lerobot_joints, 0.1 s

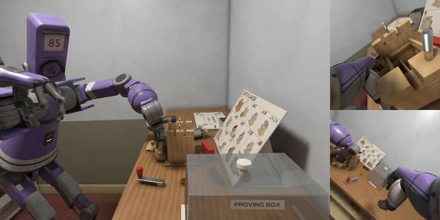R joints 117 76 -42 102 97 -84 4, 490 -340 318, 19 9 -98, 89 41 21, 38, tips 15 20 124, 24 73 125, 6 73 125, -10 41 66. L joints 133 4 -122 57 101 -104 153, 586 112 51, 2 0 -100, 29 -96 1, 96, tips 15 18 120, 21 -112 120, 4 -109 124, -13 -110 120. Torso joints 369. Base. Camera 902 -658 437, -34 91 -25, 94 34 -6
{"right_j1.pos": 116.7, "right_j2.pos": 76.1, "right_j3.pos": -42.0, "right_j4.pos": 102.1, "right_j5.pos": 96.5, "right_j6.pos": -84.1, "right_j7.pos": 3.5, "right_grip.pos": 40, "right_thumb_x.pos": 14.9, "right_thumb_y.pos": 20.3, "right_thumb_z.pos": 123.9, "right_index_x.pos": 23.6, "right_index_y.pos": 73.2, "right_index_z.pos": 125.3, "right_middle_x.pos": 6.2, "right_middle_y.pos": 73.3, "right_middle_z.pos": 125.4, "right_ring_x.pos": -9.9, "right_ring_y.pos": 40.8, "right_ring_z.pos": 65.6, "left_j1.pos": 133.2, "left_j2.pos": 3.7, "left_j3.pos": -122.3, "left_j4.pos": 57.4, "left_j5.pos": 101.5, "left_j6.pos": -104.2, "left_j7.pos": 153.1, "left_grip.pos": 100, "left_thumb_x.pos": 14.9, "left_thumb_y.pos": 18.3, "left_thumb_z.pos": 119.6, "left_index_x.pos": 21.1, "left_index_y.pos": -111.6, "left_index_z.pos": 120.4, "left_middle_x.pos": 3.5, "left_middle_y.pos": -109.5, "left_middle_z.pos": 123.6, "left_ring_x.pos": -12.6, "left_ring_y.pos": -110.0, "left_ring_z.pos": 119.7, "t1.pos": 369.3, "forward.pos": 0.0, "left.pos": 0.0, "turn_left.pos": 0.0}

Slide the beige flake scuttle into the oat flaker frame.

{"right_j1.pos": 116.7, "right_j2.pos": 76.1, "right_j3.pos": -42.0, "right_j4.pos": 102.2, "right_j5.pos": 96.5, "right_j6.pos": -84.0, "right_j7.pos": 3.5, "right_grip.pos": 40, "right_thumb_x.pos": 14.5, "right_thumb_y.pos": 20.4, "right_thumb_z.pos": 123.9, "right_index_x.pos": 23.6, "right_index_y.pos": 73.2, "right_index_z.pos": 125.3, "right_middle_x.pos": 6.3, "right_middle_y.pos": 73.3, "right_middle_z.pos": 125.3, "right_ring_x.pos": -9.9, "right_ring_y.pos": 40.7, "right_ring_z.pos": 65.0, "left_j1.pos": 133.8, "left_j2.pos": 4.6, "left_j3.pos": -121.8, "left_j4.pos": 61.0, "left_j5.pos": 101.9, "left_j6.pos": -104.3, "left_j7.pos": 155.7, "left_grip.pos": 100, "left_thumb_x.pos": 14.9, "left_thumb_y.pos": 17.3, "left_thumb_z.pos": 120.5, "left_index_x.pos": 20.8, "left_index_y.pos": -110.4, "left_index_z.pos": 121.5, "left_middle_x.pos": 3.6, "left_middle_y.pos": -110.3, "left_middle_z.pos": 123.2, "left_ring_x.pos": -12.6, "left_ring_y.pos": -111.0, "left_ring_z.pos": 119.5, "t1.pos": 369.3, "forward.pos": 0.0, "left.pos": 0.0, "turn_left.pos": 0.0}
